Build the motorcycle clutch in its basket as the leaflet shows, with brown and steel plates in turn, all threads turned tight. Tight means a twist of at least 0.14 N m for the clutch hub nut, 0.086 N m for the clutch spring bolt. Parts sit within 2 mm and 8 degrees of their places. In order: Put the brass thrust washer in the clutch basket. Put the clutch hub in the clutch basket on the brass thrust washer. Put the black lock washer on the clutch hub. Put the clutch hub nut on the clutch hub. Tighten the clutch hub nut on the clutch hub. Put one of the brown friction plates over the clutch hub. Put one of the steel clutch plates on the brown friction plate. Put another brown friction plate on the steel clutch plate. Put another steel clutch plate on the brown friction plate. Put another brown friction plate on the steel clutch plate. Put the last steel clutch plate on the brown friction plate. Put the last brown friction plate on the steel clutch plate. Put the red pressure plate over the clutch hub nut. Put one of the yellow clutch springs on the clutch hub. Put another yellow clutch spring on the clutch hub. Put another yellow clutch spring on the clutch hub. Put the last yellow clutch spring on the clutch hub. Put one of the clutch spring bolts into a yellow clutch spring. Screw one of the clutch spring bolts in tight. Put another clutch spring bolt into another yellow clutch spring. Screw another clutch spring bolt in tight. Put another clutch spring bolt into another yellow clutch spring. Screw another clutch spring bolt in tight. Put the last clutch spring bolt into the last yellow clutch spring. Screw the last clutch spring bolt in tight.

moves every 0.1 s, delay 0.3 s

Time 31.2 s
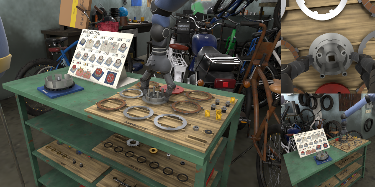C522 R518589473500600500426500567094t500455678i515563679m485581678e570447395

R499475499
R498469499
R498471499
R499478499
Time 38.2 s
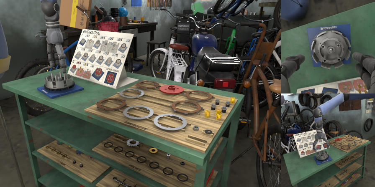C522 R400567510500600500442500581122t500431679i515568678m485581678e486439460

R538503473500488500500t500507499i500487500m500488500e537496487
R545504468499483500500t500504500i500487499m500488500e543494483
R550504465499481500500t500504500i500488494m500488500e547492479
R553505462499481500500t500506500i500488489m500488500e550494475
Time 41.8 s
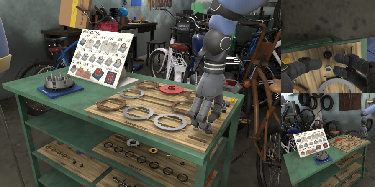C522 R553588406500600500428500430024t500476658i515522660m485522660e589448319

hold
hold
Rm500492502
Rm500486492
Rm500485492
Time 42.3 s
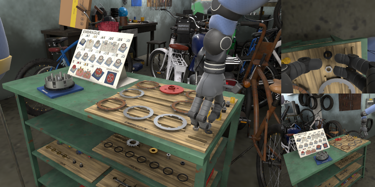C522 R553588406500600500428500430024t500476658i515522660m485522660e589449319

Rm500486491
Rm500487490
Rm500488490
Rm500489489
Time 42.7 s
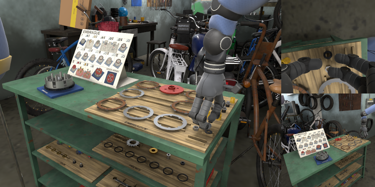C522 R553588406500600500428500430017t500476658i515522660m485508653e589449319

Rm500490488
Rm500490488
Rm500491488
Rm500492490
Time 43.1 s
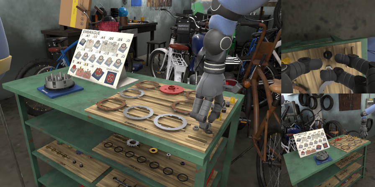C522 R553588406500600500428500430009t500476658i515522660m485494641e589449319

Rm500492491
R499500499m500498497
R498508499m500498498
R498516500m500498498
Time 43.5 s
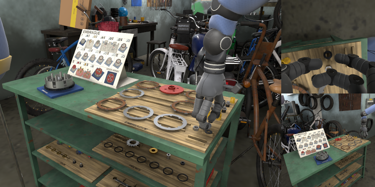C522 R553588406500600500428500430004t500476658i515522660m485483627e589449319

R498517500
R499513499m500498498
R499506499m500498498
Rm500498498
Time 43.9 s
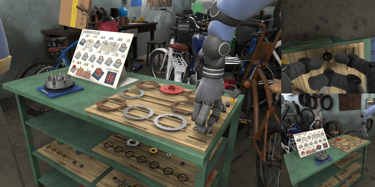C522 R553593406500600500428500430002t500476658i515522660m485480624e589449321

Rm500498498
Rm500498498
Rt500502503i500498501m500498498
hold
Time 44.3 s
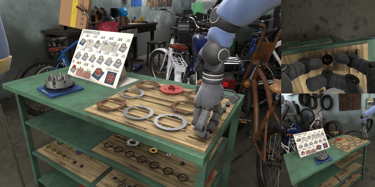C522 R553596406500600500428500430001t500476658i515522660m485477621e589450323

Rt500503502i500496498
Rt500507498i500495498
Ri500495498
Rt500507498
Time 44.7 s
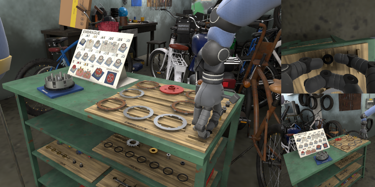C522 R553596406500600500428500430000t500478661i515521661m485475619e589450323

Rt500506498i500496498
Ri500496498
Rt500506497
hold
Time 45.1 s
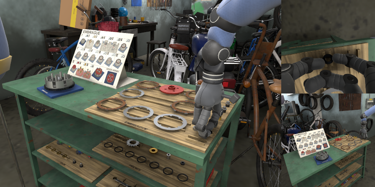C522 R553596406500600500428500430000t500481661i515518659m485475619e589450323

hold
hold
R498498498i500498500
R498494498
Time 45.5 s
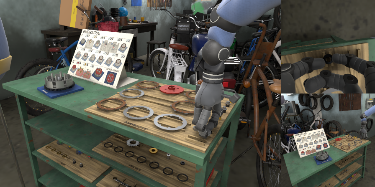C522 R553596406500600500428500430000t500482661i515517658m485475619e589450323

R498489498
R498483498
R498479499i500496498
R498480500
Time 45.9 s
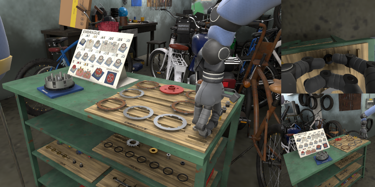C522 R553595406500600500428500430000t500482661i515517659m485475619e589450322

R499484501t500502499
R499490500
hold
hold
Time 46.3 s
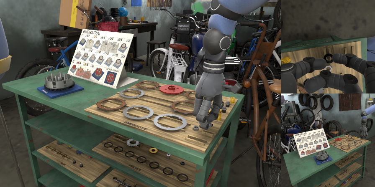C522 R553587406500600501428501430000t500485659i515518659m485475619e589449318

hold
R493490503
R485482509
R472478518500501500500
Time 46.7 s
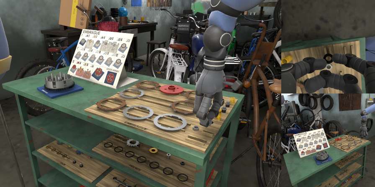C522 R553586406500600500428500430000t500485659i515517659m485475619e589449317

R461481525500502500500e501498536
R452485532500503499500
R446488536501504499500
R443489538501504500500
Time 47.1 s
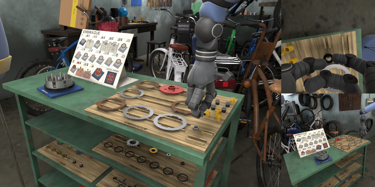C522 R545579411500600501427500431000t500485659i515517659m485475619e589448322

R443491537501504500500e488496568
R443493537501504500500e484495570
R443494537501503500500e480495569
R442495538501503501500e477498566
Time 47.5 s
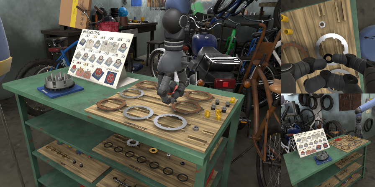C522 R524575426502600501424502435000t500485659i515517659m485475619e587446347

R443496537501504501500e473501564
R448496534502504500500e472502558
R451497531502503500500i500497499e471498552
R452497531502503500500e467494552
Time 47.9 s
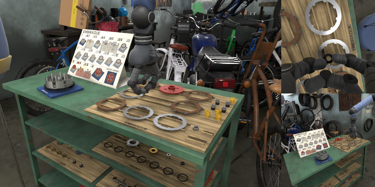C522 R500573442502600502420503440000t500485659i515517659m485475619e579444378

R448497534501503500500e463495554
R444495537501503500500e460498553
R442498537502504500500e456503551
R443499537502504500500e456505546
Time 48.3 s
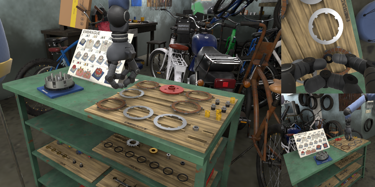C522 R479573457503600504417505444000t500485659i515517659m485475619e565443404

R443496538502504500500e453504544
R443497538502503500500e452506541
R443497537502503500500e449506539
R443498537502504500500e448505536
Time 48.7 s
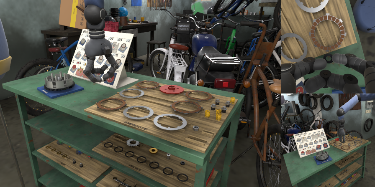C522 R456572473503600505414505448000t500485659i515517659m485475619e545442427

R443498537502504500500e447505533
R443500537502504500500e446508530
R444499537502504500500e445508527
R447500535502503500500e448508523
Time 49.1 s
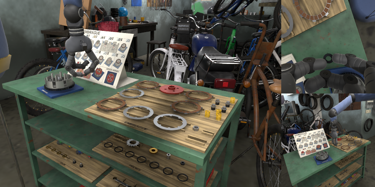C522 R432572489504600507412507453000t500485659i515517659m485475619e523443444

R453501531e453509519
R460503526502501500500e459510514
R468503521e466507511
R476504515
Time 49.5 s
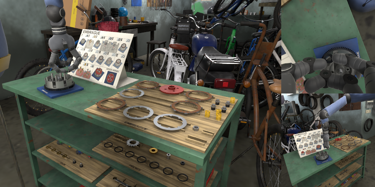C522 R410572504505600507410507458000t500485659i515517659m485475619e500446456

R485505510
R492505505
hold
hold
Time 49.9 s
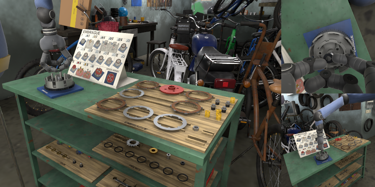C522 R397574513505600508409508459000t500485659i515517659m485475619e484448461

R499499499
hold
R498502499
R498507498
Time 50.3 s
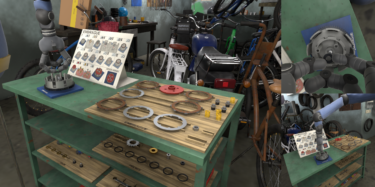C522 R396575514505600509409508459000t500485659i515517659m485475619e482449461

R498510498499500501500
R498510499
R499507500500500500500
hold
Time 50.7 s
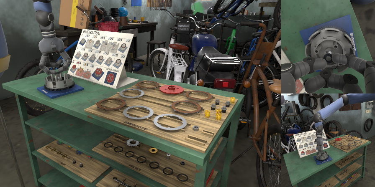C522 R396578513504600509409508458000t500485659i515517659m485475619e482451462

R499499499
hold
hold
R499502500
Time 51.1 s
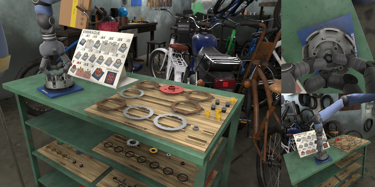C522 R396580513504600508409507458000t500485659i515517659m485475619e481453462

R500506499
R499508499
R499506499
hold
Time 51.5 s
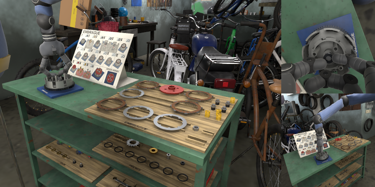C522 R396581513504600508409507458000t500485659i515517659m485475619e481453462

hold
hold
R499499499t500493503i500502499
Rt500493502i500503500
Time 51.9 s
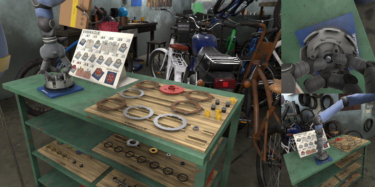C522 R396583513504600508409507458000t500485659i515517659m485475619e481455461

Ri500505502
Rt500492504i500505502
Rt500492504i500505502
Rt500492504i500505502
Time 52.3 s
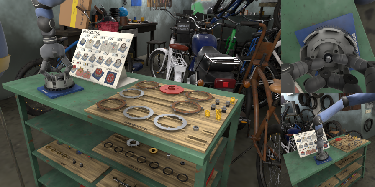C522 R396583513504600508409507458000t500480661i515519659m485475619e481455461

Rt500492503i500505502
Rt500492503i500505502
Rt500491503i500505502
Rt500491503i500505502
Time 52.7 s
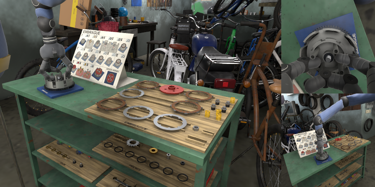C522 R396583513504600508409507458007t500471666i515525661m485475619e481455461

Rt500491503i500505502
Rt500491503i500505502
R500500500i500505502
R500496500t500491503i500505502
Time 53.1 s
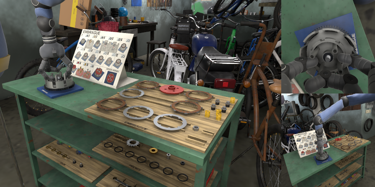C522 R396583513504600508409507458015t500465667i515530663m485475619e481455462

R500490500t500491502i500505501
R499482499t500491502i500506501
R499477499t500491502i500506502
R499477499t500491501i500505501
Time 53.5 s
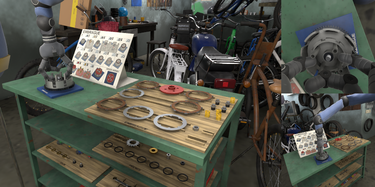C522 R396582513504600508409507458022t500459670i515533665m485475619e481455462

R499482499t500491501i500504501
R498490499t500493501i500503501
Rt500494501e495497501
Rt500494501
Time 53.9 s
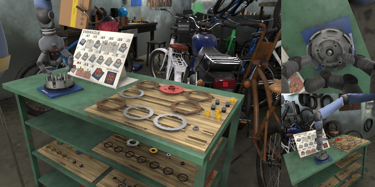C522 R396574513504600509409507458036t500448672i515539666m485475619e483450461

R499499500t500494501i500501501
R501498499t500513494i500494494m500513519
R508497493t500536486i500486493m500547541
R517497487i500487494
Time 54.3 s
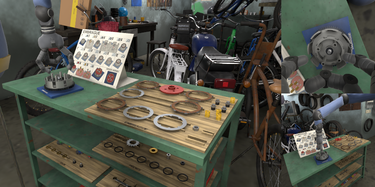C522 R396572513504600508409507458046t500440673i515541667m485475619e483448461

R528498480499501500500i500489497
R537499475499503501500e542498487
R545500469499504502500t500500498i500499499
R550501466499504502500t500501499i500497500
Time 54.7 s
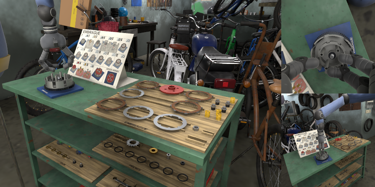C522 R401572510504600508409507459027t500472661i515529661m485514658e487448460

R553503464498504501500m500501500e557503474
R552503464498504501500e554500471
R552502464498505501500t500501500e555502468
R552503464498505502500e556504463
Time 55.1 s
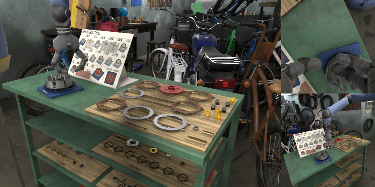C522 R421572497502600508407504463026t500475658i515524660m485522660e508447452

R553503464498504502500e555504460
R553503464498504501500e552503458
R553502464499505501500e550502455
R552503464499505501500e548501452
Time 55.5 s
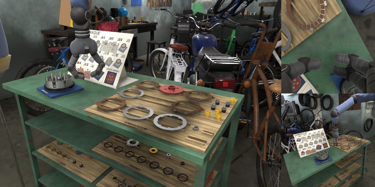C522 R443574482500600506405501470024t500476658i515523660m485522660e531447439

R553503464498504501500e547502449
R553503464498504501500e545502446
R553503464498505502500e542502441
R552503464498505502500e540502439
